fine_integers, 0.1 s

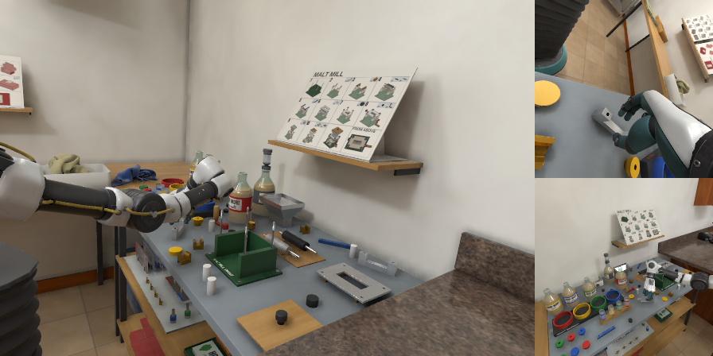R 635 -110 58, 27 11 -96, -44 90 -1, 32, tips 15 23 124, 24 70 125, 6 70 125, -10 40 66, -22 39 59. Base. Camera -230 -815 471, 89 40 -22, 42 -90 8
63524,-10955,5801,-6449,27779,743,3173,1512,2318,12392,2383,6993,12510,593,6989,12486,-961,4019,6578,-2164,3884,5950,0,0,0

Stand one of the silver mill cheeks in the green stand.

63230,-10903,5505,-6053,28196,768,3210,1521,2287,12398,2382,7011,12514,591,7008,12492,-964,4028,6648,-2154,3884,5945,4,0,0
